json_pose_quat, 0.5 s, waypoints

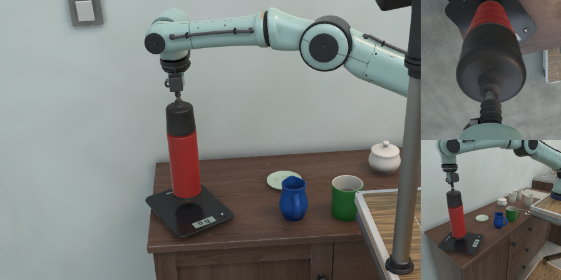R 588 627 309, 0 -1 -100, 0 -100 1, 0. Camera -799 542 947, 88 1 -47, -2 -100 -6
{"arm": {"position": [0.588, 0.627, 0.309], "rotation": [0.003, 1.000, 0.000, -0.002], "gripper": 0.000}}

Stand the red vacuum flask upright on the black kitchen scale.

{"arm": {"position": [0.584, 0.639, 0.283], "rotation": [0.000, 1.000, 0.000, 0.000]}}
